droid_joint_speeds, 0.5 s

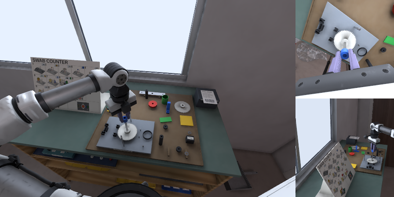R joints -57 103 82 126 75 89 92, 613 -52 144, -1 0 -100, 30 -95 0, 21. Torso joints 619. Base. Head -20 43. Camera 247 -28 596, 68 -25 -69, -34 -94 0

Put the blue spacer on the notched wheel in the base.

[0.02, -0.10, 0.22, 0.05, 0.22, -0.12, -0.03, 1.00, 0.000, 0.000, 0.000, 0.000, 0.00, 0.00]
